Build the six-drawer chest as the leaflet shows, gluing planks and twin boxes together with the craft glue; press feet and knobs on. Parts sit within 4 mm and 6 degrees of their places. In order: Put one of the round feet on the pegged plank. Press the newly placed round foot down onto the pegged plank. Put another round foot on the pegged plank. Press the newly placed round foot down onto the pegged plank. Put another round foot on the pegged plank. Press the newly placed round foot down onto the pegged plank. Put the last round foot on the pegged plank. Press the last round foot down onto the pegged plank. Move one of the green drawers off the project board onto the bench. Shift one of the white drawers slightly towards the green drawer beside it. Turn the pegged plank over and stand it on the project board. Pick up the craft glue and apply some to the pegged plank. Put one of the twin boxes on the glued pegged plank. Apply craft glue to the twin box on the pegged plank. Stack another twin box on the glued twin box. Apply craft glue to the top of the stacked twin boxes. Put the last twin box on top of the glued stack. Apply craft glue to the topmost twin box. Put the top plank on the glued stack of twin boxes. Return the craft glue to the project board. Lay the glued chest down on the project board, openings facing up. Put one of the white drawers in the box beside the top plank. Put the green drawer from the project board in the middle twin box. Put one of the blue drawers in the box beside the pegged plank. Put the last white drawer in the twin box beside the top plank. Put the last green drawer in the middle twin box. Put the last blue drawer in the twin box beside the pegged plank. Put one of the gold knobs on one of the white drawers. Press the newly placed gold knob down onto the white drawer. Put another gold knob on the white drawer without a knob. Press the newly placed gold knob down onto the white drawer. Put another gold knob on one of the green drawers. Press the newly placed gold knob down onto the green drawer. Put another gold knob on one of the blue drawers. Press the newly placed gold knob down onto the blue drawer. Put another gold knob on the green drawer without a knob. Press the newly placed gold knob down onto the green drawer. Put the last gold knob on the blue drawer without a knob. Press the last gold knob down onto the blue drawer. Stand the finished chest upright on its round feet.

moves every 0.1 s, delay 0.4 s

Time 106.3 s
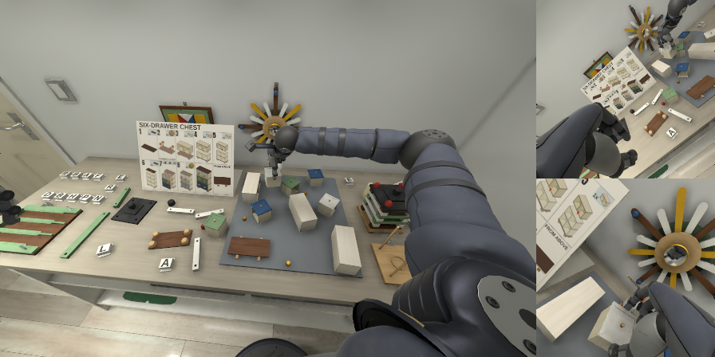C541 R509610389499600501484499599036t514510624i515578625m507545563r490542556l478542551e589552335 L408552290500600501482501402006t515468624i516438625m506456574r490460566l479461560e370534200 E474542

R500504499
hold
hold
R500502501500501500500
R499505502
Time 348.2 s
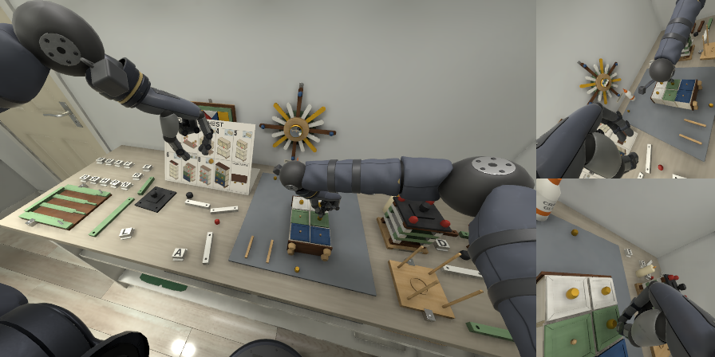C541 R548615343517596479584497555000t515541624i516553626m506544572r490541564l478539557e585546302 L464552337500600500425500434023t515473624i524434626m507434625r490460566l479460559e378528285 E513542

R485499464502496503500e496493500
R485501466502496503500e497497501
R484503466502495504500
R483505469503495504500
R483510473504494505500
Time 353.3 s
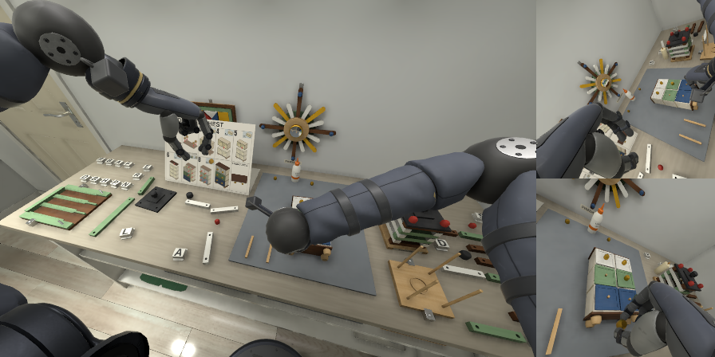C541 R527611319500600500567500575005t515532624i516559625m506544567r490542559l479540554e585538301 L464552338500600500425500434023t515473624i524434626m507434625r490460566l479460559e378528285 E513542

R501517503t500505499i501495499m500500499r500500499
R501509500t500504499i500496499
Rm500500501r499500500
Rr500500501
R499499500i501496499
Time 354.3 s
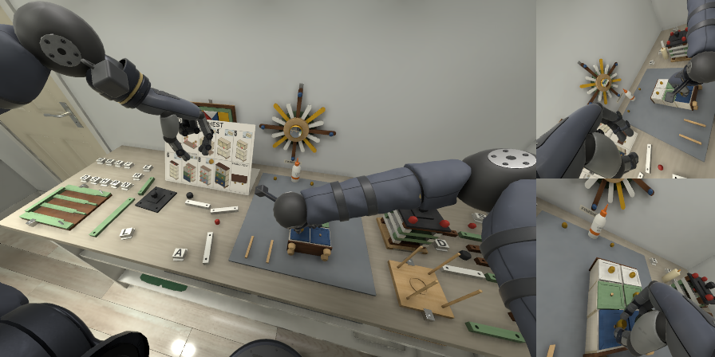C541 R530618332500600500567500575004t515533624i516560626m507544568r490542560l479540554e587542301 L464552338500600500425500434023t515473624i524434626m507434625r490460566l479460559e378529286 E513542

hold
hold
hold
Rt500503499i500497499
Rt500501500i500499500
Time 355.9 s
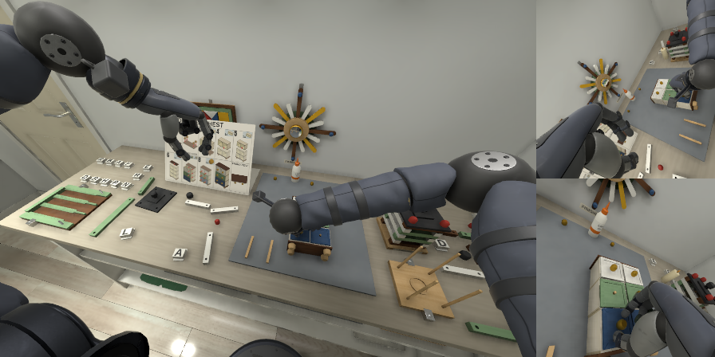C541 R530622332504600501567497575013t515527624i515566626m507544570r490541563l479540557e585544302 L464552338500600500425500434023t515473624i524434626m507434625r490460566l479460559e378529286 E513542

R500489499
R500489498m500500502l500499501e499491499
R500492499
hold
hold
Rt500504500i500497500
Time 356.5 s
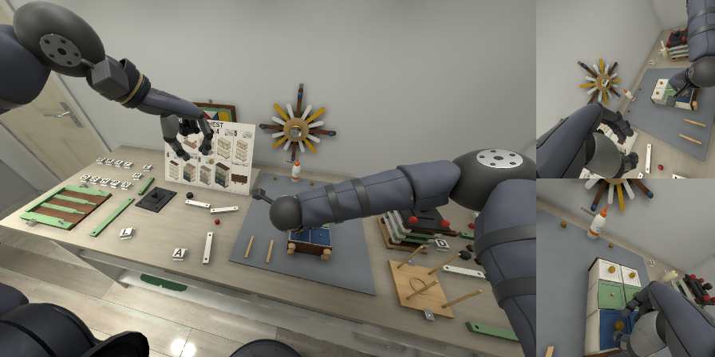C541 R530619332504600501567497574013t515527624i515566625m507544573r490540566l479540559e585543302 L464552338500600500425500434023t515473624i524434626m507434625r490460566l479460559e378529286 E513542

hold
Rt500504500i500496500
Rt500504500i500496500
Rt500504500i500496500
Rt500504500i500496500
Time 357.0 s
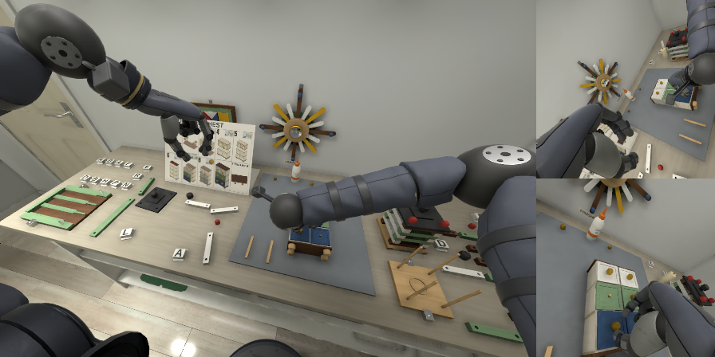C541 R530617332504600501567497575011t515529624i515565625m507544574r490540566l478539560e585541302 L464552337500600500425500434023t515473624i524434626m507434625r490460566l479460559e378529286 E513542

Rt500504500i500496500
Rt500504500i501496500
Rt500504500i501496500
Rt500504500i501496500
Rt500504500i500496500
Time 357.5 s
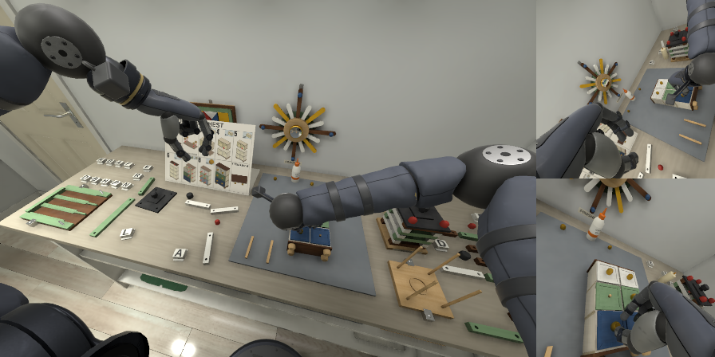C541 R530617332504600501567497575002t515535624i516560625m507544574r490540566l478539560e585541302 L464552338500600500425500434023t515473624i524434626m507434625r490460566l479460559e378529286 E513542

Rt500504500i500496500
R500501500t500503499i500497499
R500503500t501514494i502485494m500499498r500501498l501500498
R500505500t502518492i504482492m500500497r500500497
R500505500t501509497i502491497m500500497l501501497
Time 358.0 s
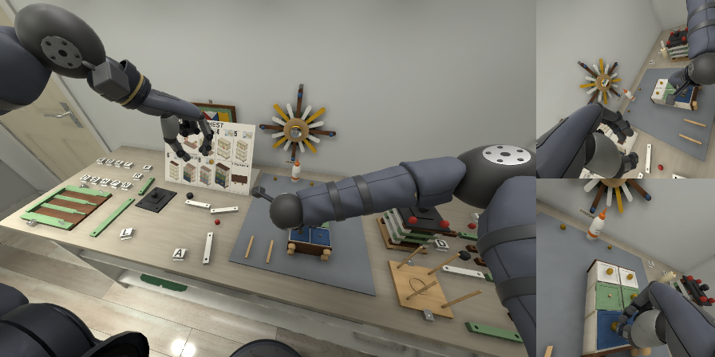C541 R530617332504600501567497575000t515541624i516554626m507544574r490540566l478539560e585541302 L464552338500600500425500434023t515473624i524434626m507434625r490460566l479460559e378529286 E513542

R500505500t501503499i501497499m500500497r500500497l501500497
R500506500t501509498i501491497m500500497r500500497
R500508500t503521491i504479490m500500497l500500498
R501510500t505532483i507468481m500500497r499501498l500500498
R501512500t504530484i506470483m500500497r499501498
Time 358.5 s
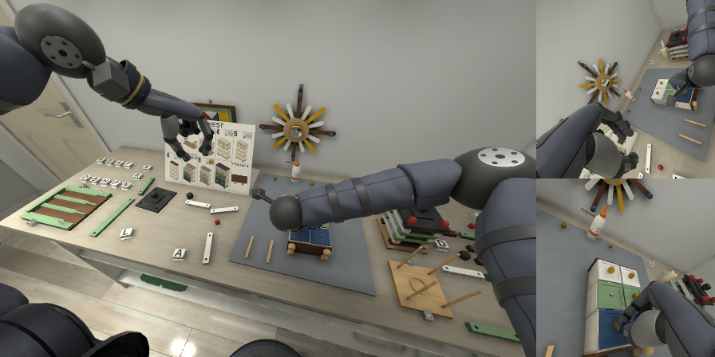C541 R529619332504600501567497575000t515542624i517552625m507544571r491540563l479540557e585542302 L464552338500600500425500434023t515473624i524434626m507434625r490460566l479460559e378529286 E513542

Rt504524488i505475487m500500497l500501498
Rt503519492i504480491r500501498
Rt502513495i502485494r500501499
Rt502508498i502491497m500500501r500501501l500500501
Rt501505499i501493498m500500503r500500502l500500502
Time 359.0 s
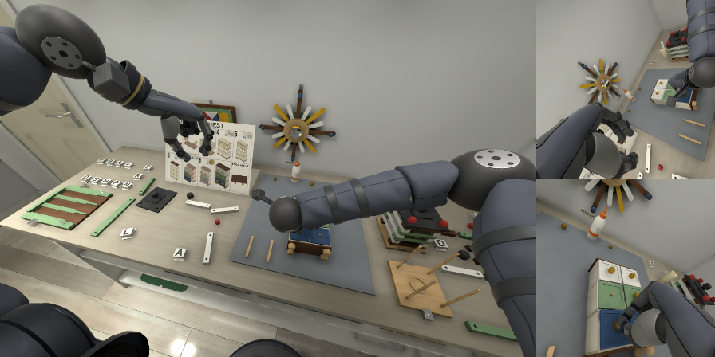C541 R529620333504600503567495575000t514544624i517552625m507544567r490541559l479539554e585543303 L464552338500600500425500434023t515473624i524434626m507434625r490460566l479460559e378529287 E513542

Rm500500504r500500503l500499503
Rt502506498
R502510500i502491497r500500502
R502499501t502502499i501496498m500500502l501500501
R503487503t501498500i500500499m499500504r500500502l501500502
R506480512502501502500t500487500i498511500m499500504r500500502l501499503e507487495
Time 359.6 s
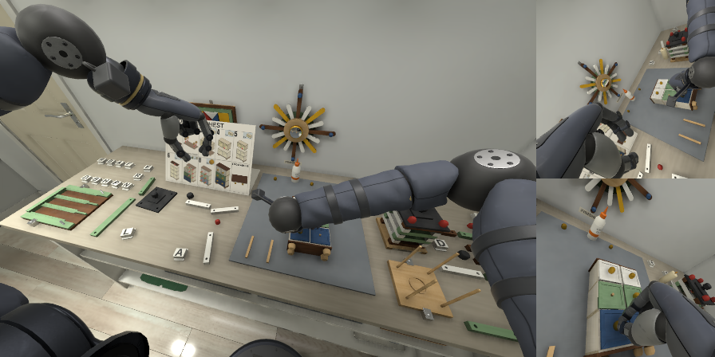C541 R529620333504600503567496575000t514544624i516553626m507544568r490541560l478540555e585543303 L464552338500600500425500434023t515473624i524434626m507434625r490460566l479460559e378529287 E513542

R510480520505503504500t500484500i498515500m500500503r500500502l500500502e513487493
R515487529506504505500r500500502l500500502e516495493
R518493536507504506500e518500493
R519499538507504506500r500499501e516504494
R518501535506504506500r500499501e513505495
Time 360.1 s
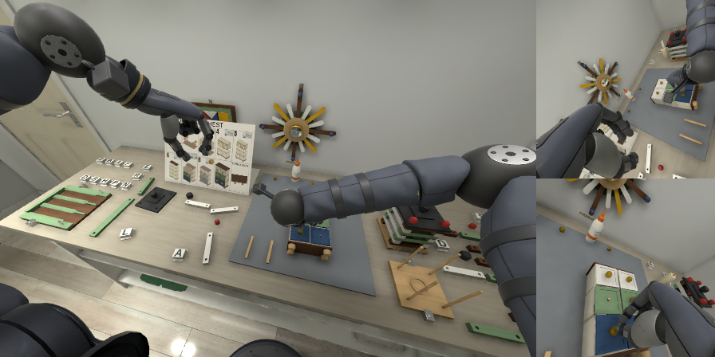C541 R530615334503600503567496574000t515539624i516555625m506544573r490541563l479539558e587540301 L464552337500600500425500434023t515473624i524434626m507434625r490460566l479460559e378528285 E513542

R516502532506504506500
R515503532506504506500
R516506533506503506500
R518508536507504506500e505511499
R518509536507504506500e504511499
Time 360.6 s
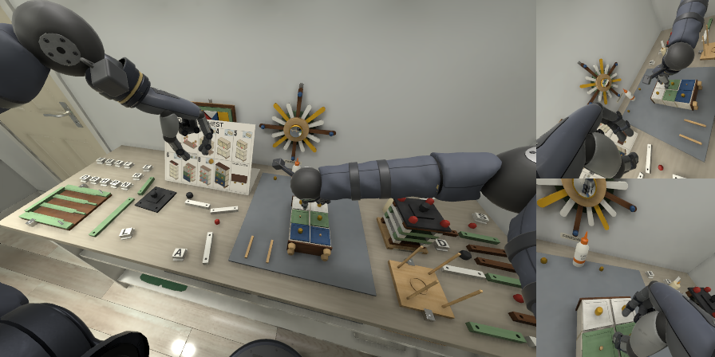C541 R539611353493599514573496568015t515526624i515568625m507544574r490540566l479539560e594539298 L464552337500600500425500434023t515473624i524434626m507434625r490460566l479460559e378528286 E513542

R516510533506504506500e502513500
R514511531506503506500e499515502
R514512531506503505500e498516502
R517516535506504506500e496518503
R518519538507504507500e492522504
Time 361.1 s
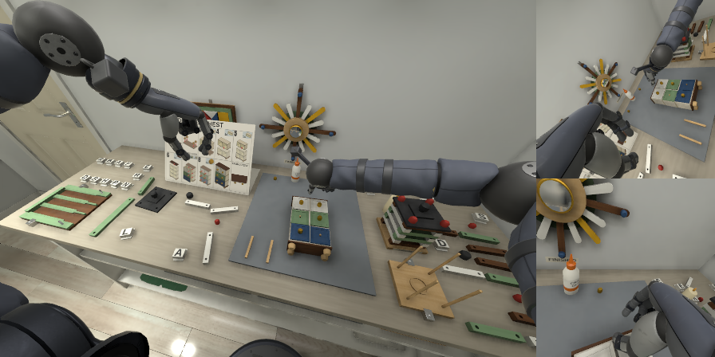C541 R548614372484595526578496563015t515525624i515568625m507544574r490540566l479539560e598545297 L464552337500600500425500434023t515473624i524434626m507434625r490460566l479460559e378528286 E513542

R515518533506504506500e491519503
R511513523505503504500
R505507511
R502502503
hold
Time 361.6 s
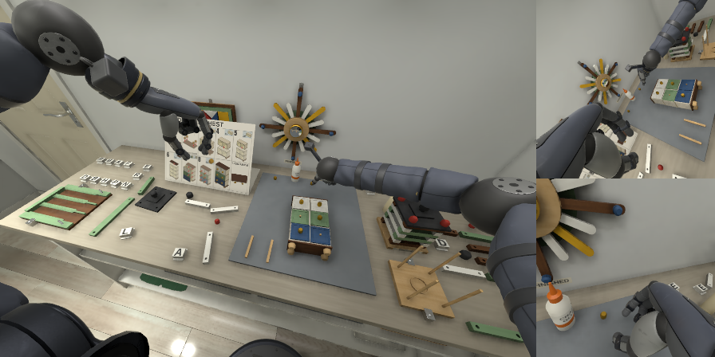C541 R557622391475589537582499557015t515525624i515568625m507544574r490540566l479539560e596555298 L464552337500600500425500434023t515473624i524434626m507434625r490460566l479460559e378528286 E513542

hold
R497509505
R494519509
R492522510500500501500
R493519509
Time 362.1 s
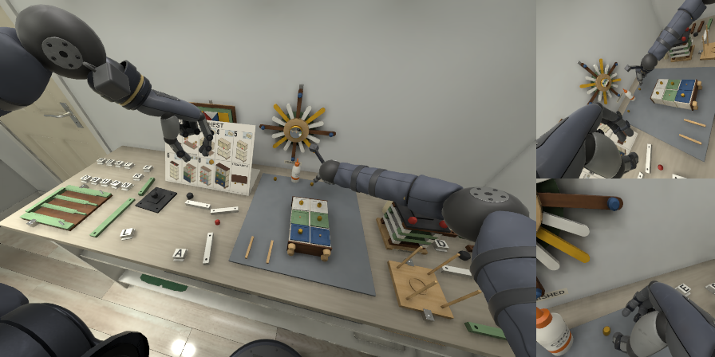C541 R560626397473587542584500555015t515525624i515568625m507544574r490540566l479539560e594560299 L464553338500600500425500434023t515473624i524434626m507434625r490460566l479460559e378529286 E513542

R495516508
R496513506
R498508503
hold
R500500500
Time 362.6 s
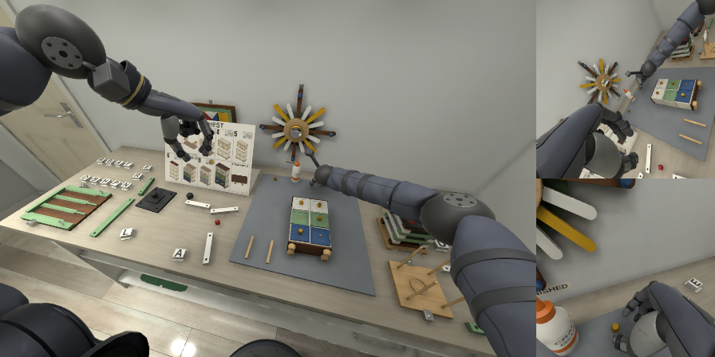C541 R557634401472587542584500555015t515525624i515568625m507544574r490540566l479539560e587566301 L464553337500600500425500434023t515473624i524434626m507434625r490460566l479460559e378529286 E513542

Rt500504500i500496500
Rt500505500i500495500
Ri500495500
Rt500504500i500495500
Rt500504500i501495500
Ri501494500
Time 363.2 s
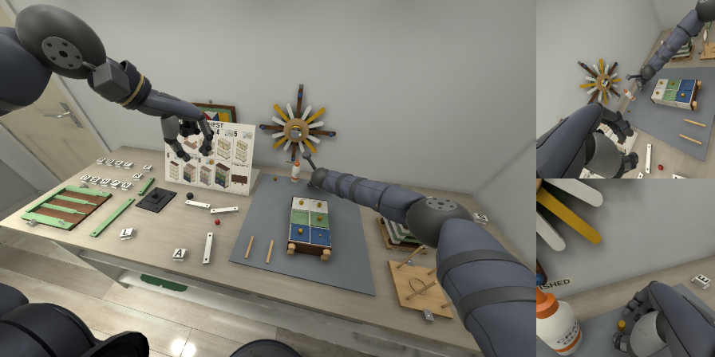C541 R556638403472587542584500555014t515526624i515567625m507544574r490540566l479539560e583569302 L464553338500600500425500434023t515473624i524434626m507434625r490460566l479460559e378529286 E513542

Rt500499500i500497500
Rt501504499i501495498m500500499r500500499l500500499
Rt501509497i501492497m500500497r500500497l500500497
Rt501510497l501500497
Ri501493498m500500497r500500497
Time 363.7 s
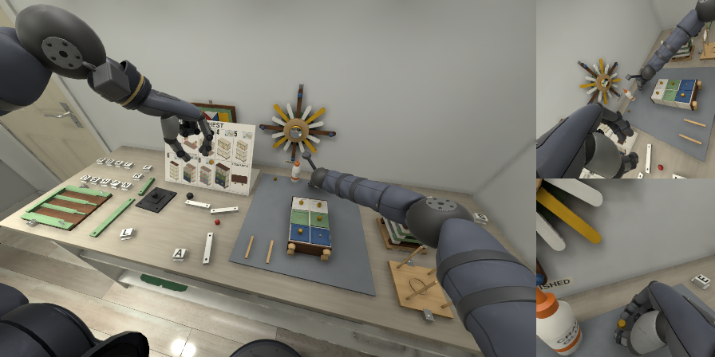C541 R556638403472587542584500555005t515532624i516560626m507544574r490540566l479539560e583569302 L464553338500600500425500434023t515473624i524434626m507434625r490460566l479460559e378529286 E513542

Ri501492498m500500497r500500497l501501497
Rm500500497
Rt500508498m500500497r500500497l500500498
Rm500500497r500500497l500500498
R500498500
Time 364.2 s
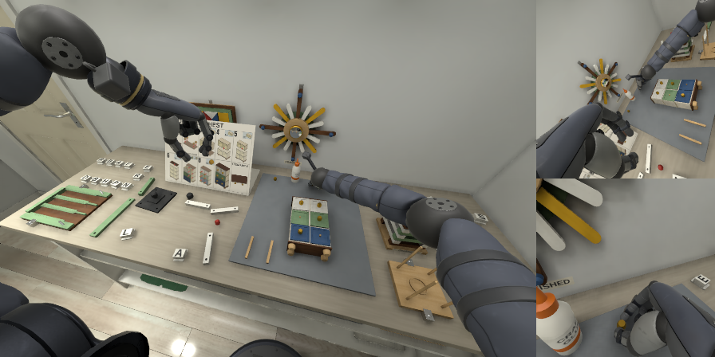C541 R556638403472587542584500555004t515533624i516559625m507544571r490540563l479539557e583569302 L464553338500600500425500434023t515473624i524434626m507434625r490460566l479460559e378529286 E513542

R499488498m500500497r500501498l500501498
R498477495e511482500
R496473488500499500500m500500497r499501499
R493475480500497500500
R489476472500496500500m500501498r499501499l500501499
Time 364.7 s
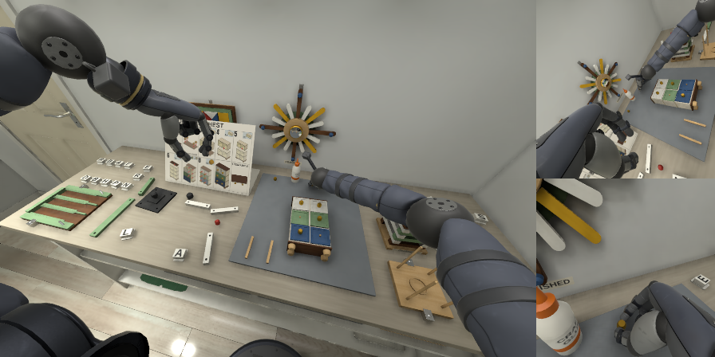C541 R556638403472587542584500555004t515533624i516559626m507544567r491540559l479540553e583569302 L464553338500600500425500434023t515473624i524434626m507434625r490460566l479460559e378529286 E513542

R487477467500496500500e522480492
R486479466500495500500e522481490
R486482466500495500500r500502499e519485491
R487486468499495500500e516488491
R488487470499496500500e512490493
